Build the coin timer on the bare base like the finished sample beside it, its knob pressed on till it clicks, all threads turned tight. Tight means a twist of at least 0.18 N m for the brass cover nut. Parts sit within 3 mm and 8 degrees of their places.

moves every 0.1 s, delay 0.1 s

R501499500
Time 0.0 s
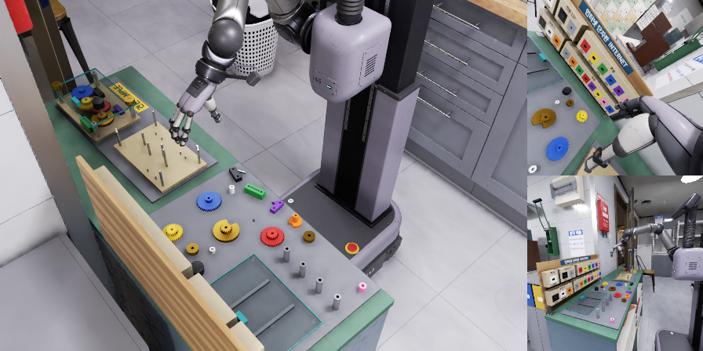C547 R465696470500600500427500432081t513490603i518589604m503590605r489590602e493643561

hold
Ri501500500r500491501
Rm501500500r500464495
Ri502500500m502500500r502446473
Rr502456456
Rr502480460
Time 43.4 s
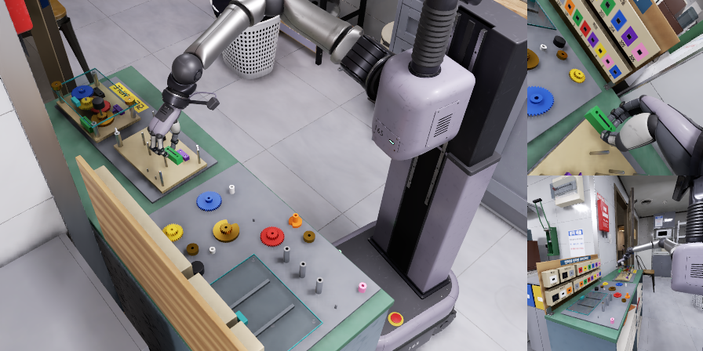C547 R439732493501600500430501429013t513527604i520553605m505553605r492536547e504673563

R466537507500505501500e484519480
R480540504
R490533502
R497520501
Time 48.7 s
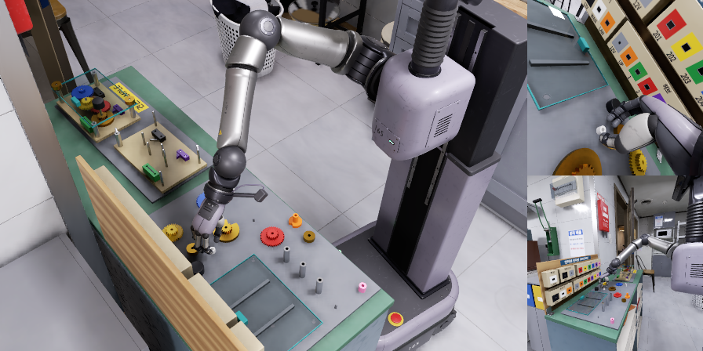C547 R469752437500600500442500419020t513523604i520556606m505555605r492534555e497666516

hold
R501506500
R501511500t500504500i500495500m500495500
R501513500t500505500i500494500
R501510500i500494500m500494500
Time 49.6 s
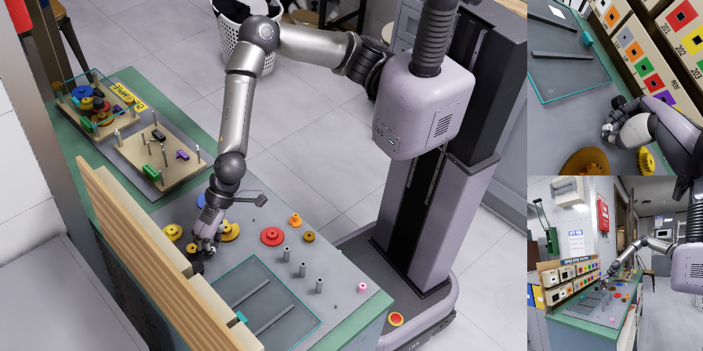C547 R469757437500600500442500419007t513528605i520548606m505547606r492534555e497669515

Rt501507498i499497499m500498498r500500499
Rt501511496i499496498m500496497r500500497
hold
Ri499494498m500495498
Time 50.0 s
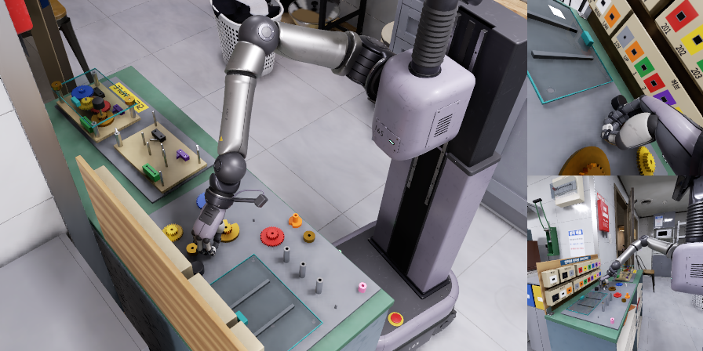C547 R469757437500600500442500419005t513529604i520547606m505547605r492534554e497669515

R501497500r500500498
R501492500r500500498
R500476501
R499459504r500500498e507479515
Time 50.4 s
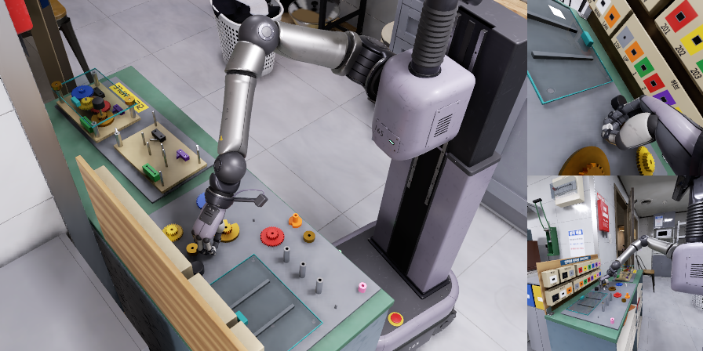C547 R469756437500600500442500419004t513530604i521546606m506547605r492534551e497668515

R495448512501498500500e506478528
R490446523501497500500e504484541
R483455538500495500500t501510497r500501498e501494553
R477467549500494500500e499505561
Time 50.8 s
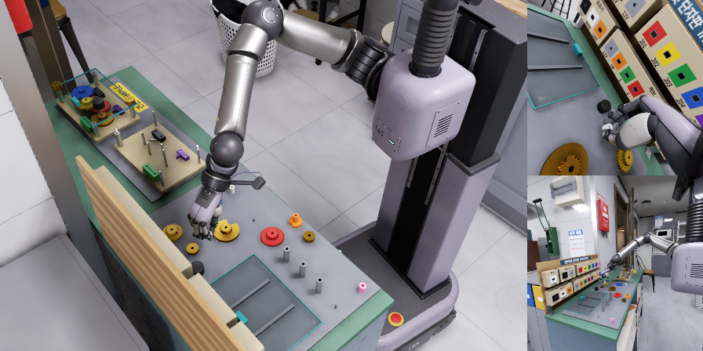C547 R467742440500600500443500418004t513530604i521546606m506547605r492534550e499662522

R472480559500493500500
R469490564500492500500
R468496566500492500500r500501499
R468499567500491500500
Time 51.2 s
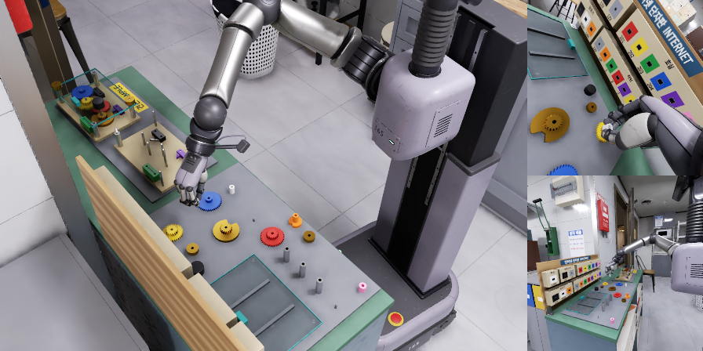C547 R459734457500600500448500414004t513530604i521546606m506547605r492535548e498665542

R468500567501491500500
R468500567501491500500
R468500567501492500500e509529536
R468499567500492500500
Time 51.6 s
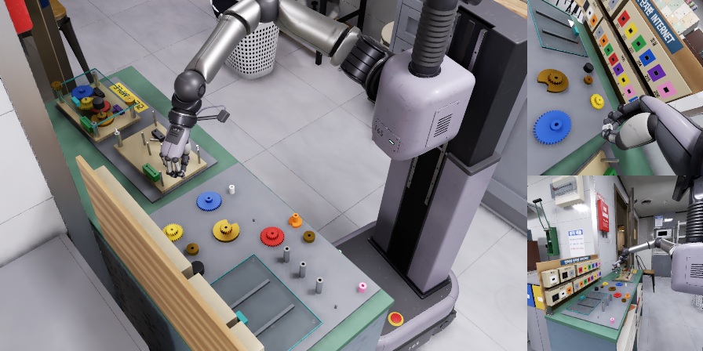C547 R449734478500600500456500410004t513530604i521546606m506547605r492536547e501674558

R468499567500492500500
R468501565500492501500
R473512556500493501500
R479522543500494501500
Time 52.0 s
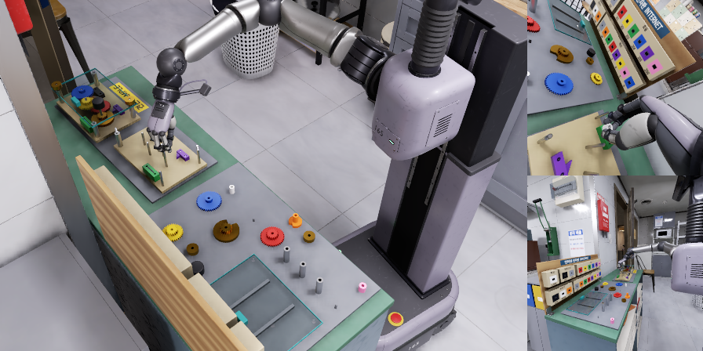C547 R438734500501600500464500407004t513530604i521546606m506547605r492536547e503681566

R488523527
R494516513
hold
hold
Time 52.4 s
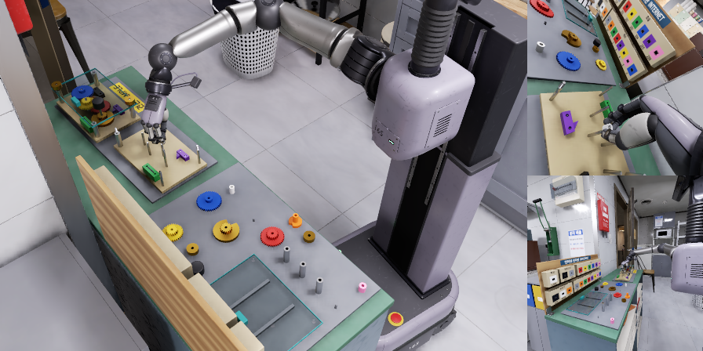C547 R433740511500600499469499405004t513530604i521546606m506547605r492536547e503685567

hold
hold
R500500500498500500500t502510497i498494498
R500501500496500499500
R500502500
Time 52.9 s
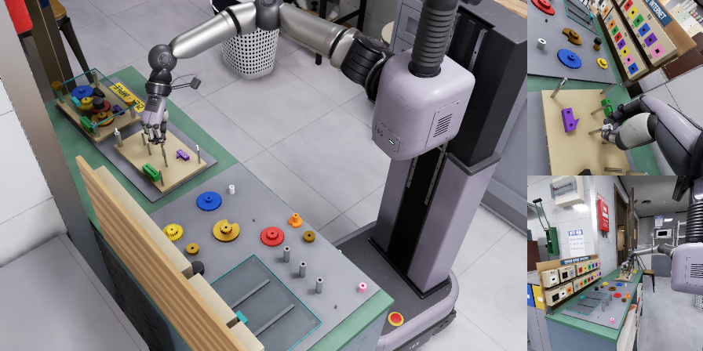C547 R433741511500600499469499405004t513530604i521546606m506547605r492536547e503685567

R501503500
R501504500
R501505500
R501509500
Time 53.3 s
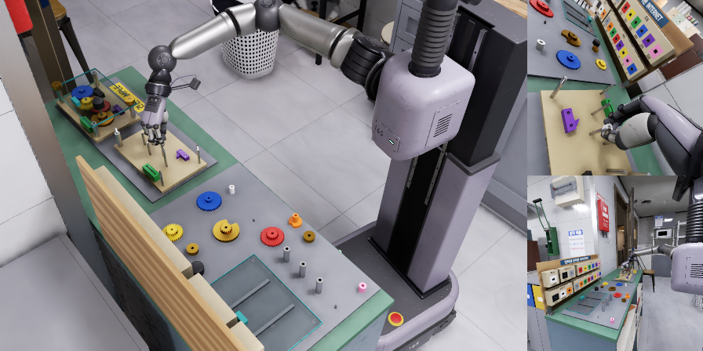C547 R433742511501600496469497405004t514529604i520546606m506546605r492536547e503686567

R501514499
R501518499
R501520499
R501520500
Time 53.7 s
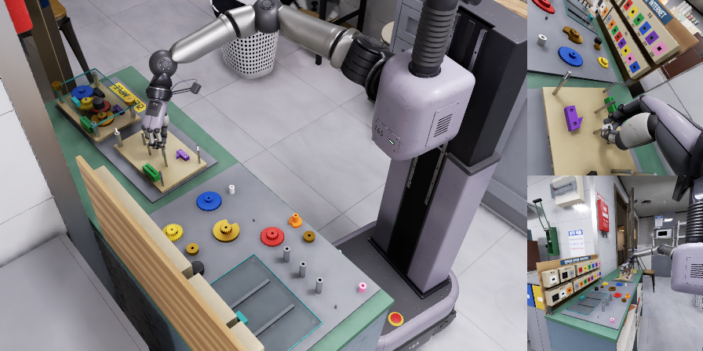C547 R433746511501600496469497405004t514530604i520546606m506546605r492536547e502687566

R501519500
R501515500
R501510499
hold
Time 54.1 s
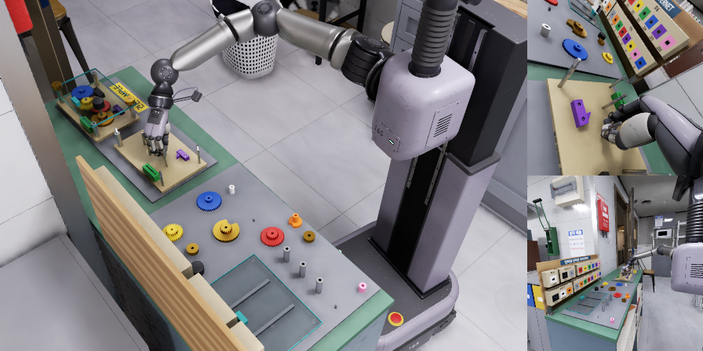C547 R433753511501600496469496405004t514530604i520546606m506546605r492536547e502689566

hold
hold
R501499500t501507498i499495498m500497499
Rt500502499i499498499m500499499
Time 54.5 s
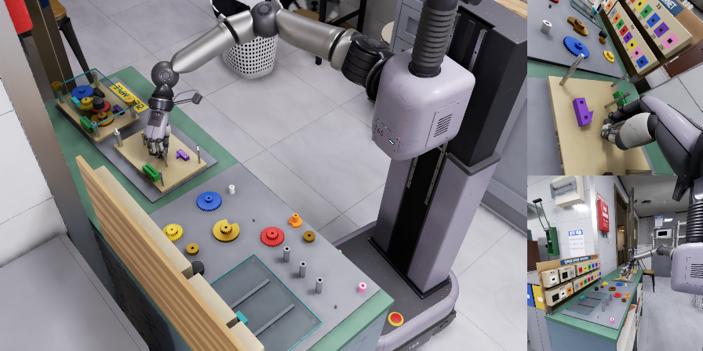C547 R433754511501600496469496405004t514529604i520546606m506546605r492536547e501689565

Rt500499500i500501500m500501500
R501498500t500498500i500502500m500502500
Rt500497500i500503500m500503500
R501495500t500496500i500504500m500504500
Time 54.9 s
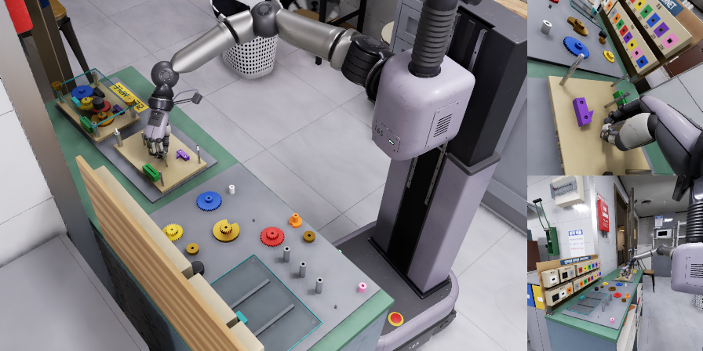C547 R433754511501600496469496405008t513527604i521548606m506548606r492536547e501689565

R501480499t500493500i500511499m500510499r500499504
R501463499t500495500i499509500m500508500r500498505
R504449497i499506500r500498506
R510446494t499499500r500499504
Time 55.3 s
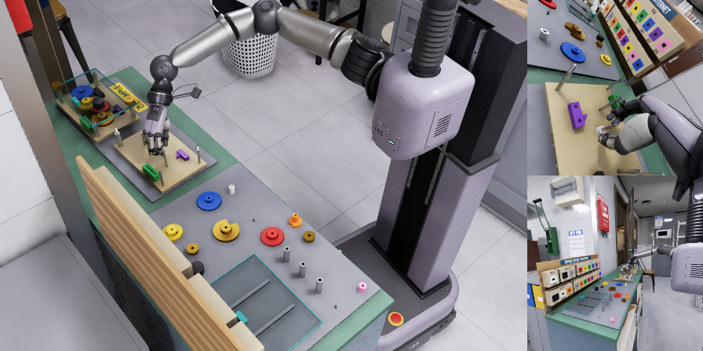C547 R433745511501600496469496405024t513521604i520558606m506557605r492534552e503687567

R526458484501500500500r500500503e513491516
R541474475502500500500r500500502e516496520
R554488466503500501500e515502520
R560495463503500501500
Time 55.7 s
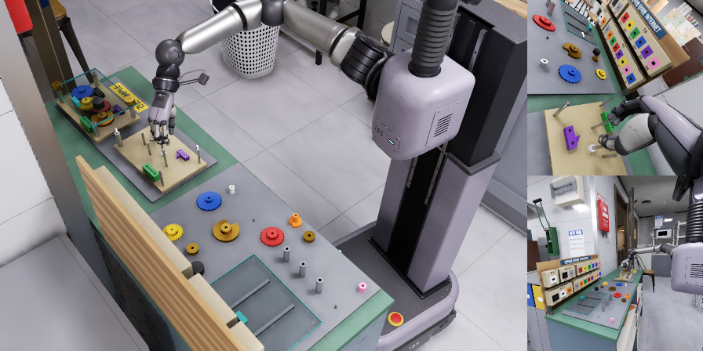C547 R441735506501600497469498405025t512521604i520558606m506558605r492534555e506684570

R562497461
R562499461501500500500i500499500
R562501461
R560505463
